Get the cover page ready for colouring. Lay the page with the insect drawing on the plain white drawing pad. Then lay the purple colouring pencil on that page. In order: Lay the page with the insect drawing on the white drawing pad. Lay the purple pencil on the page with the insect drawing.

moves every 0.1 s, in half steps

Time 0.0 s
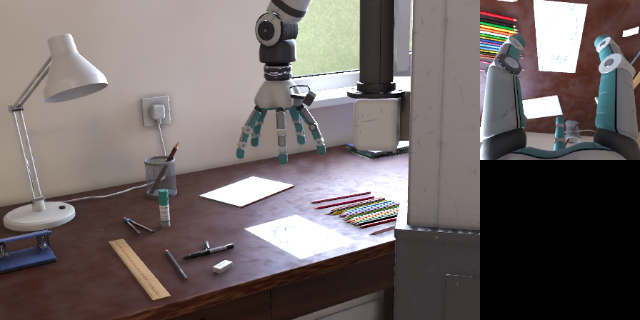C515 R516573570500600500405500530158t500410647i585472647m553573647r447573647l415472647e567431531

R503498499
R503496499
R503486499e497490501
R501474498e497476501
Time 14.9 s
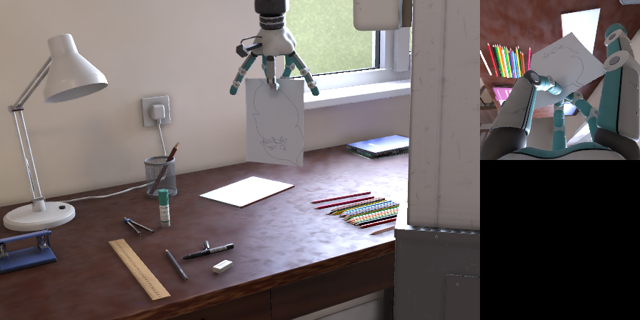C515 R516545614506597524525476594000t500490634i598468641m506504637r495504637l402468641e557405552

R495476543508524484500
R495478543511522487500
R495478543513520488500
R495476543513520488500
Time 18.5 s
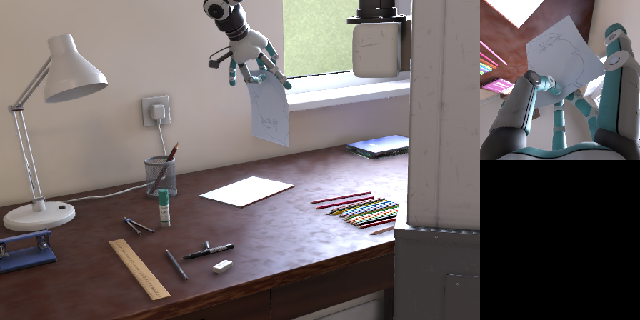C515 R512546657543579544553439558000t500490634i598468641m506504637r495504637l402468641e547448563

R501532496e498544499
R501536496e498548499
R501542496e497550501
R501540496e497548501
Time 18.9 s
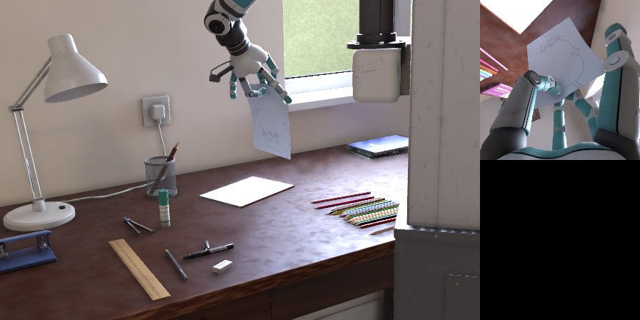C515 R512555657543579544553439558000t500490634i598468641m506504637r495503637l402468641e547457563

R501538498e497548501
R503536497e497546501
R503536497e498546499
R501536496e498546499
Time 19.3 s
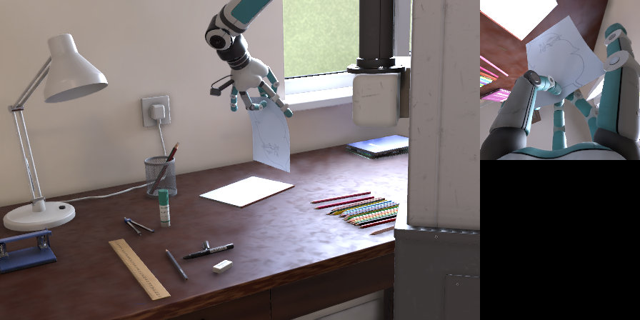C515 R512564657543579544553439558000t500490634i598468641m506504637r495504637l402468641e547466562

R501532498e498544499
R501520498e498534499
R503508497e498520499
hold
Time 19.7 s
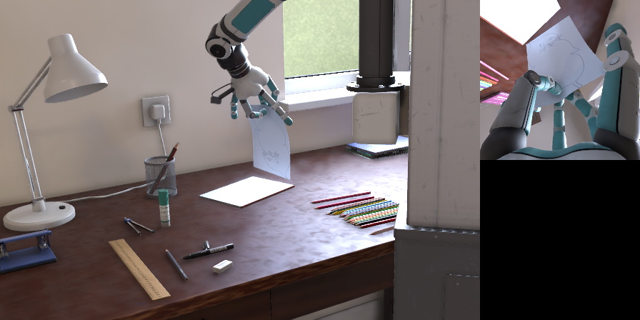C515 R512568657543579544553439558000t500490634i598468641m506504637r495503637l402468641e547472562

hold
R501498498
hold
hold
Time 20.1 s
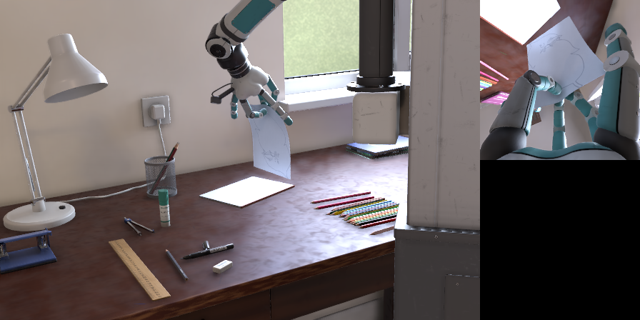C515 R512568657543579544553439558000t500490634i598468641m506504637r495504637l402468641e547472562

R500502494499502497500
R497506490497504497500
R490514486500504496500
R483522477500502496500
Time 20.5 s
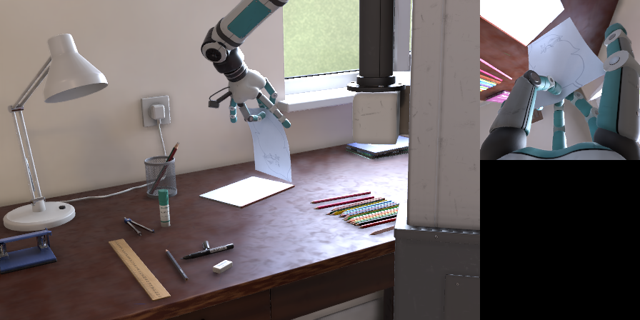C515 R510571655546578542553438558000t500490634i598468641m506504637r495504637l402468641e546476562

R473534464501502496500
R465544455503502497500
R459548450503500497500
R458548448503500497500
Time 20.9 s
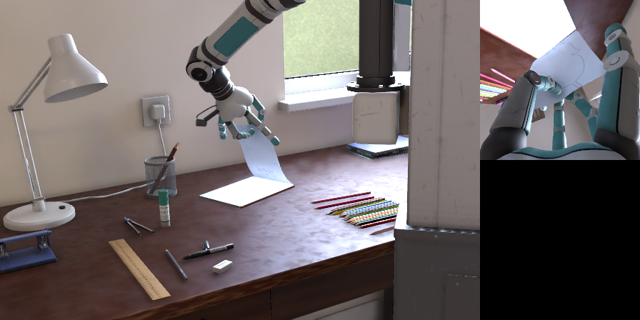C515 R502581646549576543551435556000t500490634i598468641m506504637r495504637l402468641e540483559

R459552449505500498500
R461558451505500498500
R463562456503500497500
R468564460503498497500
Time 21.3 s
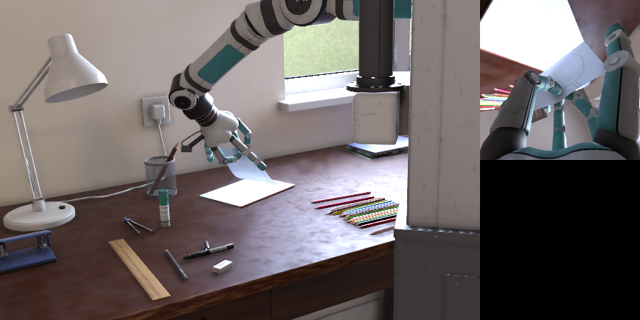C515 R493594636550574545550433554000t500491634i598468641m506504637r495504637l402468641e533495555

R473562464503498497500
R478556468
R482544474503500499500
R489530483
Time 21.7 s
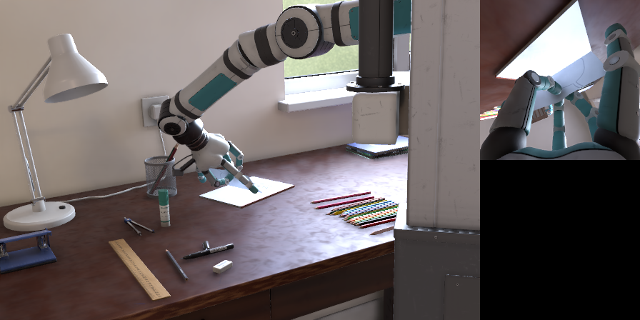C515 R487606630552572547548430553000t500491634i598468641m506504637r495504637l402468641e530510551

R495516490
hold
hold
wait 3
R503494499t500503497i501500499m495498495r504498495l499500499
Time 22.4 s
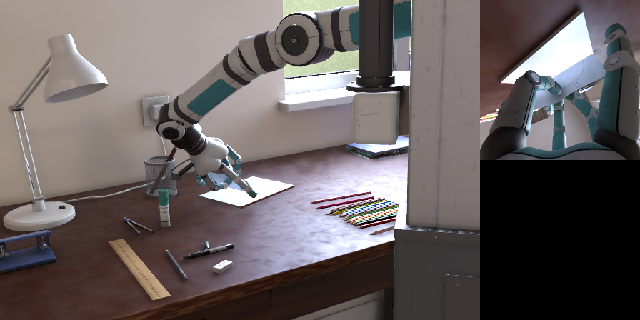C515 R487607630552572547548431553000t500491634i598468641m506504637r495504637l402468641e530514550

R501490496t500494499i507498495m502507498r498507498l493498495
R498490493t500485499i512496491m508515498r494512495l488496491
R493490489t500482500i514495490m510517497r491516499l486495489
R490488481i509497493m508514497r491514498l491497493
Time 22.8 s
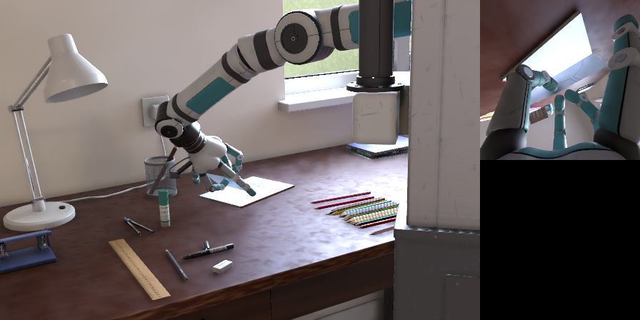C515 R486606629551572547548431553022t500478633i608465633m512515634r490513633l392465633e530513550

R484484475i505498496m505508498l495498496
R476480468
R475480465
R495486474497494501500
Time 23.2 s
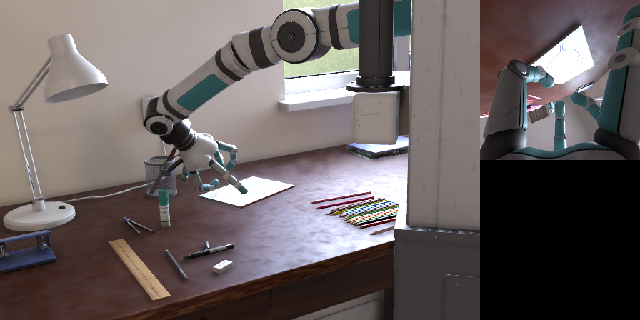C515 R481603623551572547548431553039t500472632i613463629m516523632r484522632l387463629e527512546

R519494484493486502500
R530494488492482504500
R535496485490480505500
R544494484487476506500
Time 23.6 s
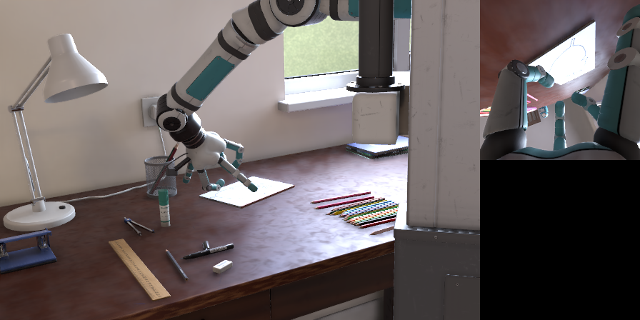C515 R484602620545575549543434561040t500472633i613463629m516523632r484522632l387463629e528492547

R551494483485472505500
R554494480485470505500
R554496480483470506500
R554496480483470506500
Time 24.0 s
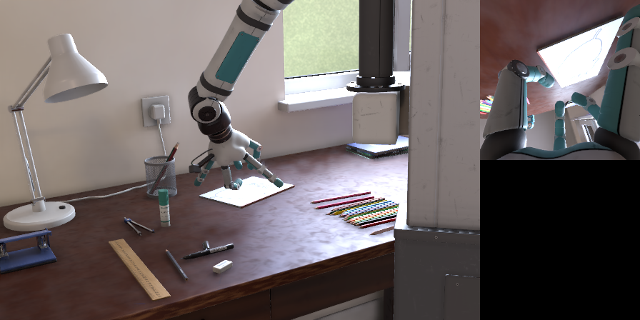C515 R496601616529583548529445578040t500472633i613463629m516523632r484522632l387463629e535472548

R554496482483470506500
R552496481483470504500
R552494481481470506500
R552494481481470506500
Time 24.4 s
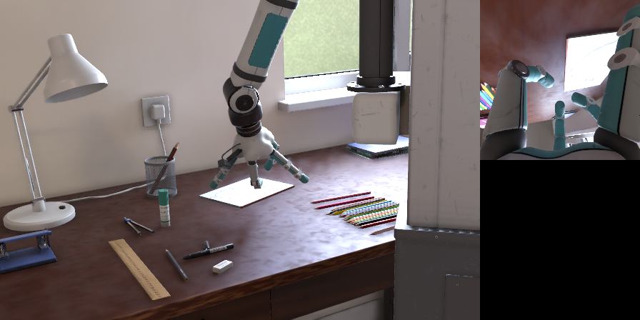C515 R507601611514590542511457590040t500472633i613463629m516523632r484522632l387463629e543460549

R549496484483472506500
R539498487485478505500
R529496490488484504500
R527496491490486503500
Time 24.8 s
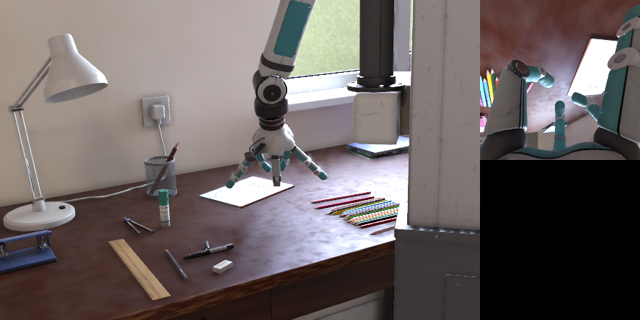C515 R515600608503594533496467594040t500472633i613463629m516523632r484522632l387463629e551453552

R529498490490484503500
R535498487489480507500
R539498487486476508500
R539496487489476507500
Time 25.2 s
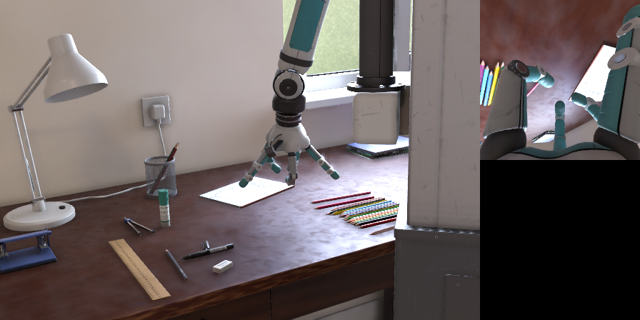C515 R522600605495597524483475595040t500472633i613463629m516523632r484522632l387463629e557449554

R537496486493478506500
R535498485496478505500
R537498486496478500500
R540498485494478498500
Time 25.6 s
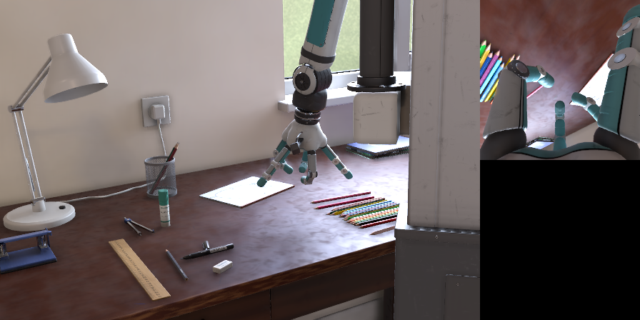C515 R528600603488597520470478593040t500472633i613463629m516523632r484522632l387463629e563446556

R537498486493478497500
R535500487490478498500
R532500488487480500500
R532502488487480501500
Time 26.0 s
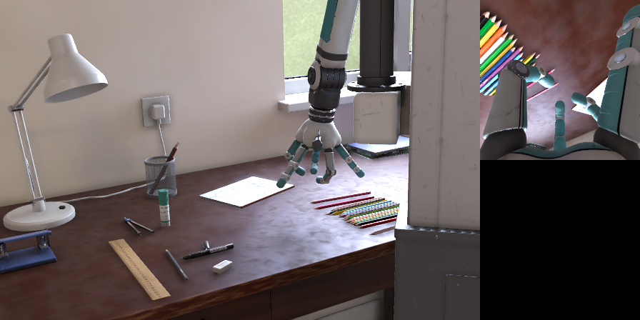C515 R537600600487599510454485588040t500472633i613463629m516523632r484522632l387463629e568445558

R529502490488480504500
R528502489490482505500
R525504490492484505500
R528504489492484505500
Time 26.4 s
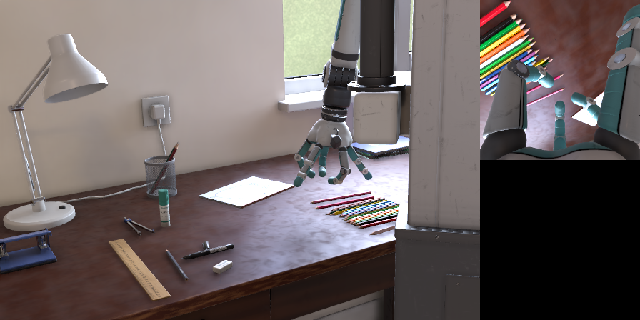C515 R542601598483599501444490582040t500472633i613463629m516523632r484522632l387463629e573446561

R537506486488478508500
R547510483488474510500
R557518479493482508500
R565522473497492503500
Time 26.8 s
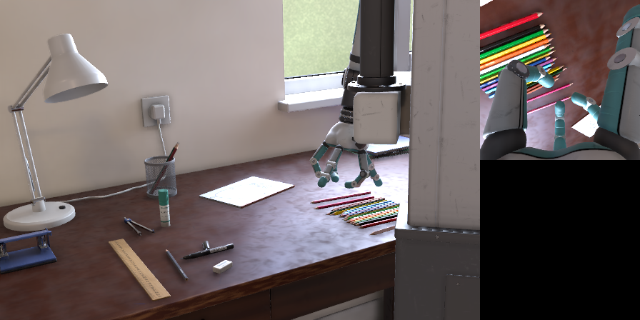C515 R552604594477597489431492572040t500472633i613463629m516523632r484522632l387463629e580448566

R560518476
R545510483
R525506490500500500500
R508504495
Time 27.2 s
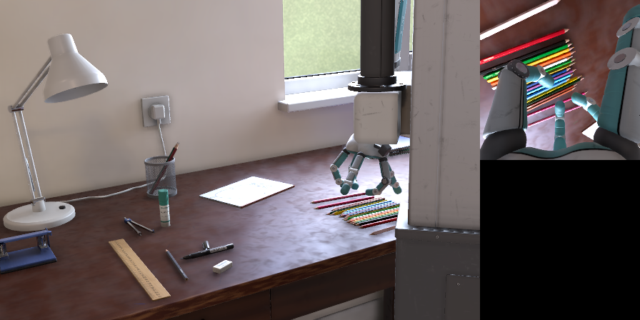C515 R562607590477597488431492572040t500472633i613463629m516523632r484522632l387463629e585449569

R501502496
hold
R501500498
hold
hold
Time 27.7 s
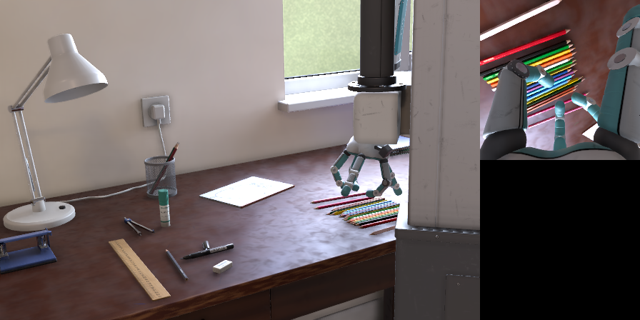C515 R562608590477597488431492571040t500472633i613463629m516523632r484522632l387463629e585449569

hold
R491506495
R482516491
R480518490
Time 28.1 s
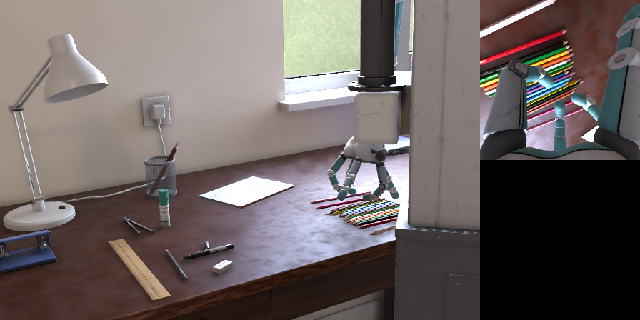C515 R560610590477597488431492572040t500472633i613463629m516523632r484522632l387463629e583451570

R484514492
R490510492
R494508493
R491504495
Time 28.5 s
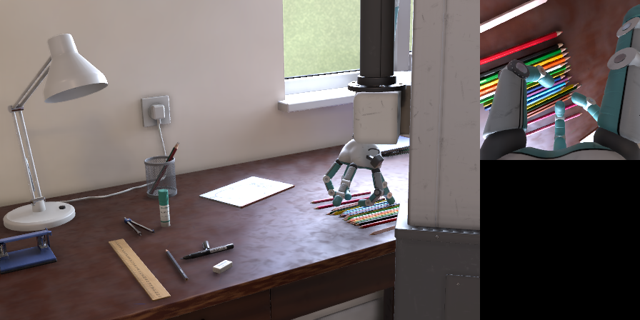C515 R557613588477597488431492572040t500472633i613463629m516523632r484522632l387463628e580453571

R486500491l501501501
R478500485l501501501
R470500483
R463498478
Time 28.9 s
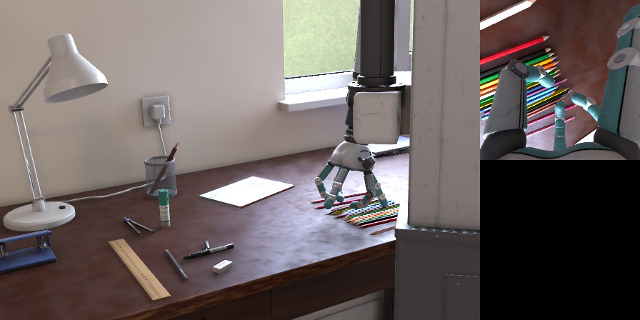C515 R551613585478597489431493572040t500472633i613463629m516523632r484522632l386463628e576453569

R460498476
R460498476
R462498477
R463498480
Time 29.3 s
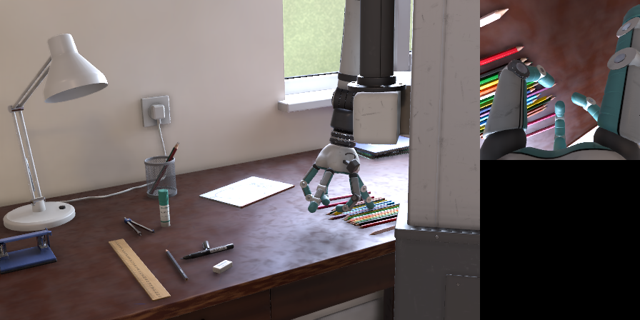C515 R542613581478597488430493571040t500472633i613463629m516523632r484522632l386463628e569453566

R466498481l502500501
R476498485
R485496490
R491490495l500500501
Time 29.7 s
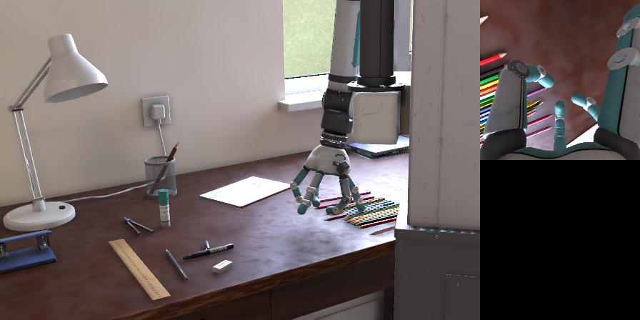C515 R537612578478597488430492571040t500472633i613463629m516523632r484522632l388463629e565453563

R499486497502502501500l500500501
R503492499504510495500
R503502499505516487500
R503506499504518482500l500501500
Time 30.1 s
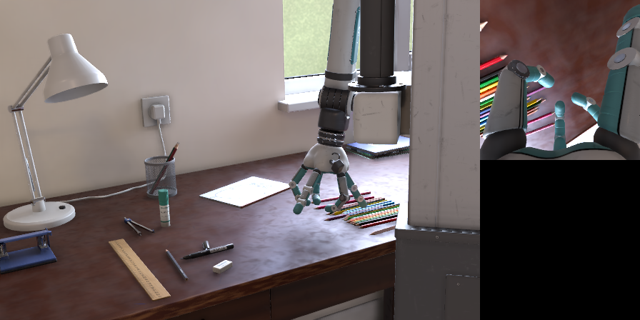C515 R537612578483598493436495577040t500472633i613463629m516523632r484522632l388463630e564452561

R503506499506518483500
R503506499506518485500l499500499
R503506499505516487500l497499497
R503506499504514489500
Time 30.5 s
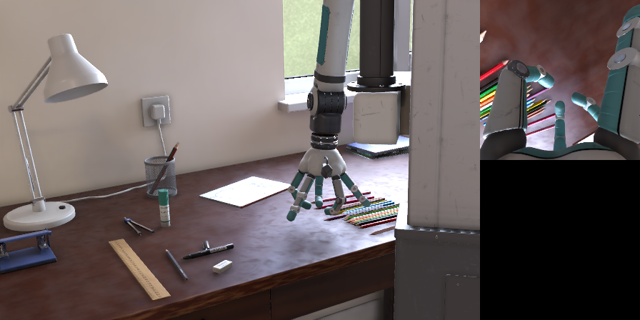C515 R538613579493600497445498583040t500472633i613463629m516523632r484522632l389464631e559452559

R502504501504516489500l497499497
R502500501504516489500l498499498
R503500499504514489500
R503502499505508493500
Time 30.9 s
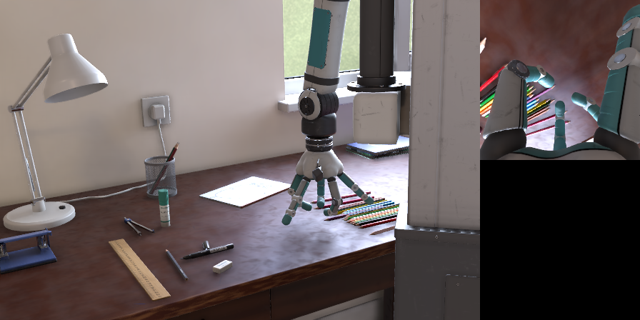C515 R538614579502600501455500589040t500472633i613463629m516523632r484522632l387464629e556453557

R503504499l500500499
hold
hold
Rl497499497
Rl496499496
hold
Rl496499496
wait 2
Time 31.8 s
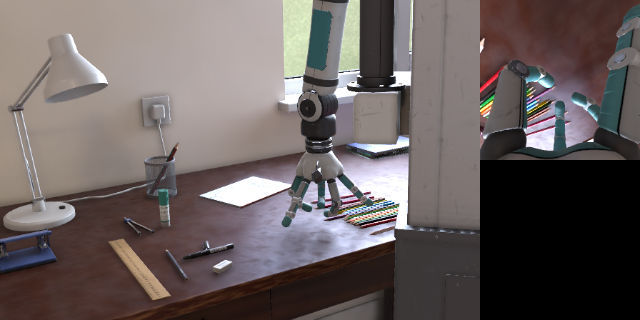C515 R538615579502600502455499589040t500472633i613463629m516523632r484522632l389464631e556454557

hold
R500500500
hold
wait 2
R503494499498494506500
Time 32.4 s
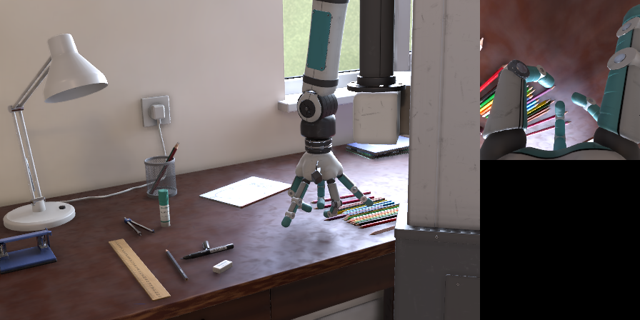C515 R538615579502600502455499589040t500472633i613463629m516523632r484522632l389464631e555454557

R503492497496488511500
R503492497496486511500
R503492499496484511500
R503490499495484513500
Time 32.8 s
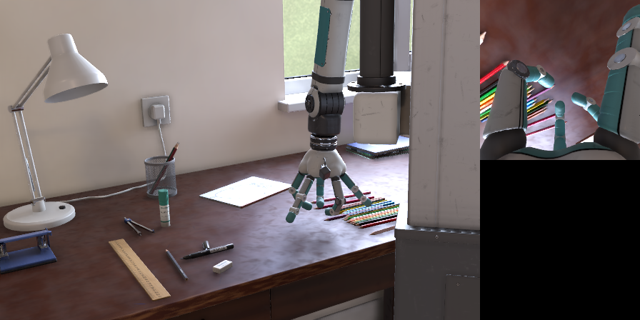C515 R538614579495600499448499585040t500472633i613463629m516523632r484522632l389464631e559453559

R503490499495484513500
R504490500494484515500
R504490500494482517500
R503490499494480517500
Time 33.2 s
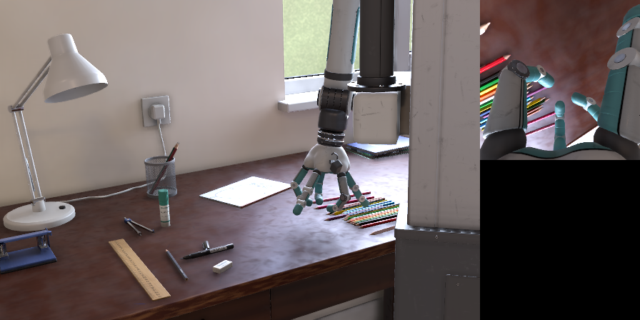C515 R539612579485599493438496579040t500472633i613463629m516523632r484522632l389464631e564452561

R501492496494480515500
R500502496
R499510497
R499510497
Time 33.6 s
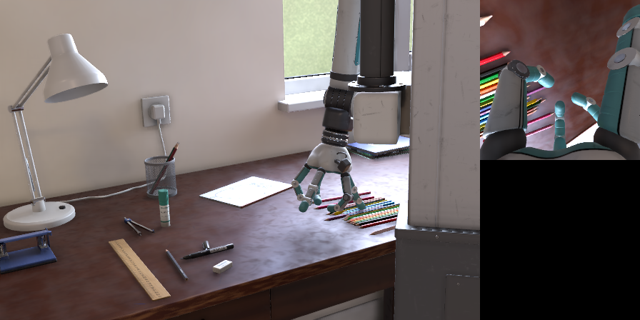C515 R538612579478597488431493572040t500472633i613463629m516523632r484522632l389464631e566453564

R497508497501500503500
R494504493l498499498
R488502491l498499498
R481502489l500499499
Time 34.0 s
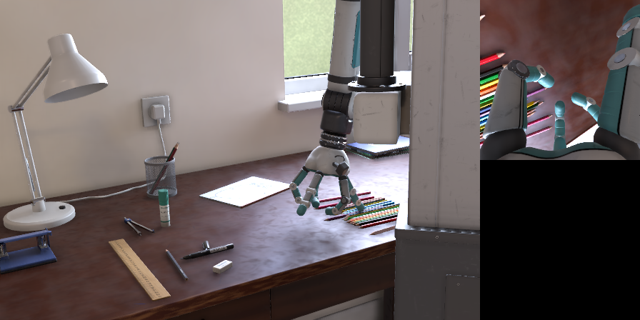C515 R536613578478597489431492572040t500472633i613463629m516523632r484522632l386463628e564454563

R474500484l499499499
R468500482
R468500482
R470498483
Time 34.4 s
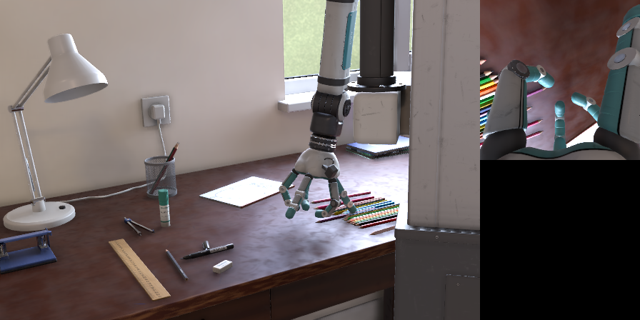C515 R531613575478597489431492572040t500472633i613463629m516523632r484522632l384462626e560454561

R474498484
R481498489l502501502
R488496491l503501502
R495488496l504502503
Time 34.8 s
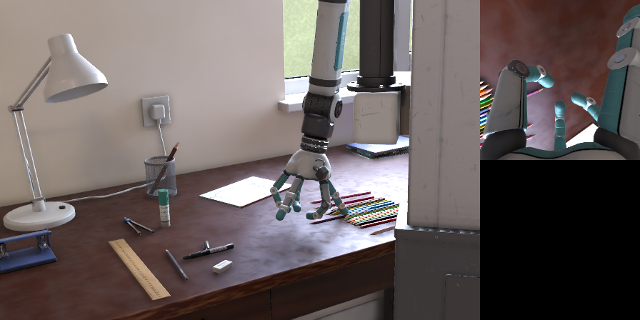C515 R526613573477597489431492572040t500472633i613463629m516523632r484522632l384462626e557454558

R504484500501502498500l505502504
R515492506501510492500l502501502
R522502510503518486500l501500502
R524506511506520483500
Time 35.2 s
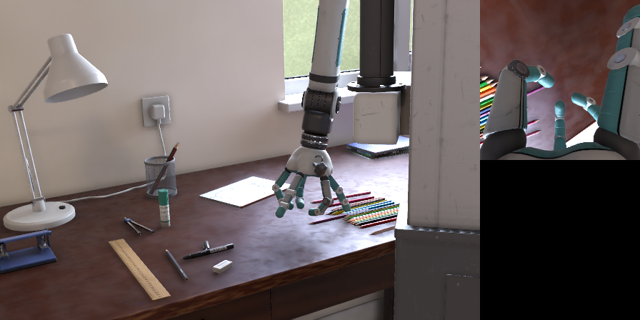C515 R528612574482598491436495576040t500472633i613463629m516523632r484522632l388464630e558452557

R524506511508518484500l499500499
R522506508506518485500
R521506508506518485500
R521506508506516485500
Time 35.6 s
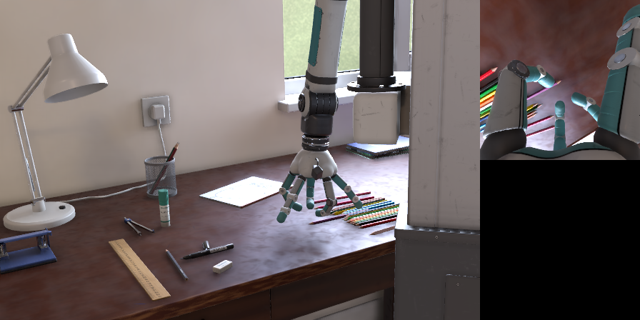C515 R533613577494600497446499584040t500472633i613463629m516523632r484522632l388464629e556453556

R520502510505516487500
R518500509505516487500
R513502505
R506504500
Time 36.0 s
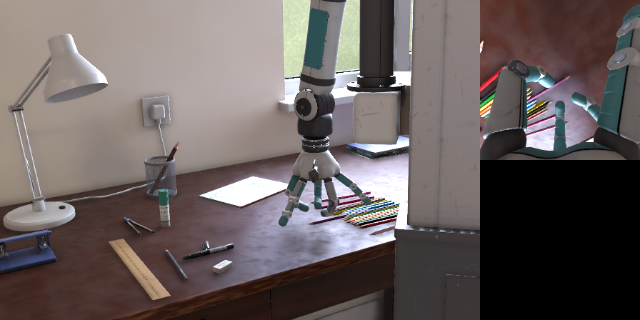C515 R537614578502600501455500589040t500472633i613463629m516523632r484522632l387464629e555454556

hold
R501500498
hold
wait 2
R510508502503502499500t500504500m498497500r502498500
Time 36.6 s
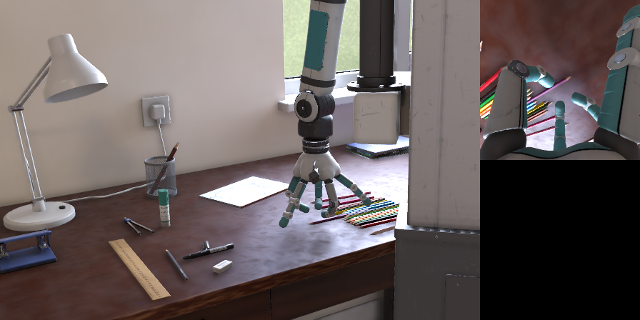C515 R537615578502600501455500589040t500472633i613463629m516523632r484522632l387464629e555454557

R519520505503504499500t500505500m497496500r503497500
R516520504t500505500r503497500
R506516502t500504500m497496500r502496500
R501512498t500504500m497496500r502496500
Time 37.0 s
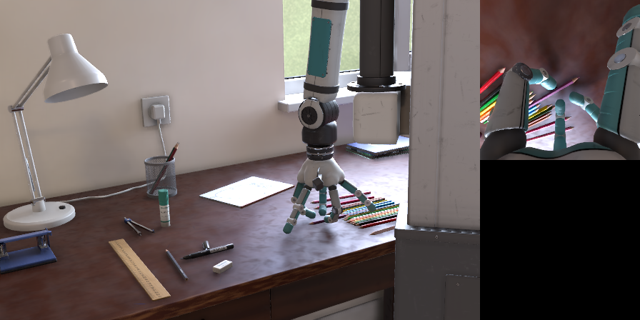C515 R539619579503600501456500590031t500477632i613463629m514519632r486520632l387464629e554458559

R501508498t500504500m497496500r502496500
R501504498t500504500m497496500r503496500
R501502498t500504500m497496500r503496500
Rt500504500m497496500r503496500
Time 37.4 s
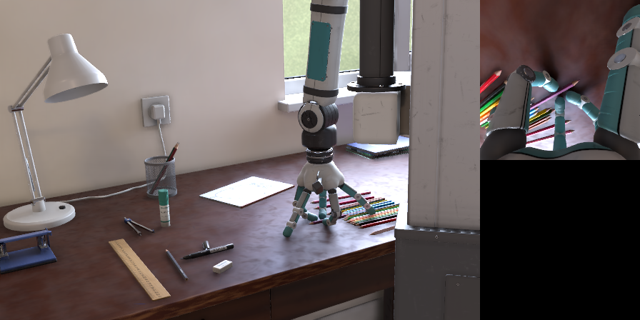C515 R539621579503600502456500590019t500483632i613463629m510514632r489514632l387464629e554459560

Rt500505500m497496500r503496500
Rt500505500m497496500r503496500
Rt500505500m497496500r503496500
Rt500505500m497496500r503496500
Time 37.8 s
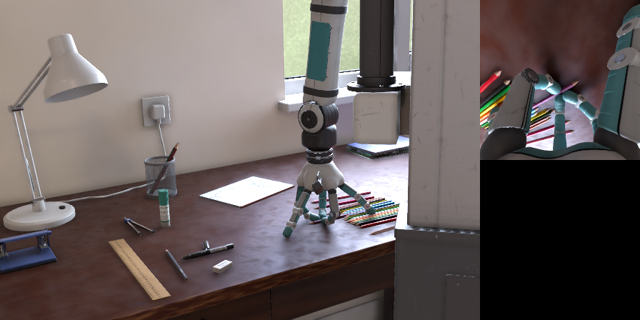C515 R539621579503600502456500590008t500489632i613463629m507510632r492510633l387464629e554459560

Rt500505500m497496500r503496500
R503498499t500501500m499500500r501500500
R503496499t500502498m499498498r502499498l500500501
R503488499t500503496i497501503m498497496r503498496l502500502
